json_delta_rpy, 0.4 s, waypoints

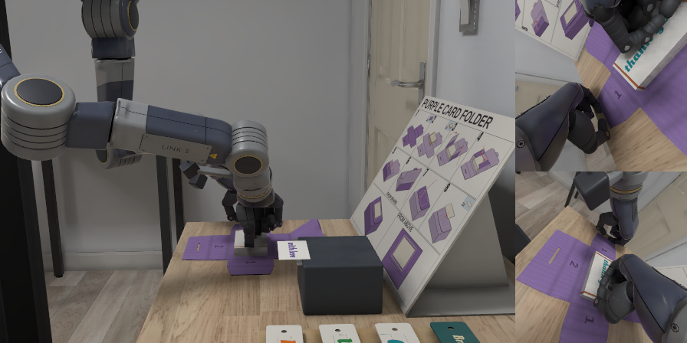R 491 84 9, 0 1 -100, -34 94 1, 0, tips 18 40 103, 20 54 104, 7 44 72, -10 41 65, -21 39 59. L 402 229 0, -21 32 -93, -91 -40 7, 3, tips 18 -34 106, 18 -60 108, 6 -43 74, -10 -40 66, -21 -39 60. Base. Camera 936 -733 363, -46 86 -22, 89 46 -2

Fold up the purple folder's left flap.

{"right": {"position": {"x": -0.3, "y": -2.3, "z": -8.1}, "rotation": {"roll": -0.4, "pitch": 0.0, "yaw": 0.0}, "thumb": {"thumb_x": -0.1, "thumb_y": -2.8, "thumb_z": 2.7}, "index": {"index_x": -1.0, "index_y": 3.7, "index_z": 3.9}, "middle": {"middle_x": -0.1, "middle_y": 0.2, "middle_z": -0.5}, "ring": {"ring_x": 0.0, "ring_y": 0.0, "ring_z": 0.1}, "little": {"little_x": 0.3, "little_y": 0.0, "little_z": 0.1}}, "left": {"position": {"x": 2.5, "y": -3.4, "z": 2.8}, "rotation": {"roll": -0.2, "pitch": 0.1, "yaw": -0.2}, "grip": 0.04, "thumb": {"thumb_x": 0.0, "thumb_y": 0.1, "thumb_z": 0.0}, "index": {"index_x": 0.0, "index_y": -1.2, "index_z": 0.1}, "middle": {"middle_x": -0.1, "middle_y": 0.1, "middle_z": -0.7}, "ring": {"ring_x": 0.0, "ring_y": -0.1, "ring_z": 0.0}, "little": {"little_x": 0.2, "little_y": 0.0, "little_z": 0.1}}}
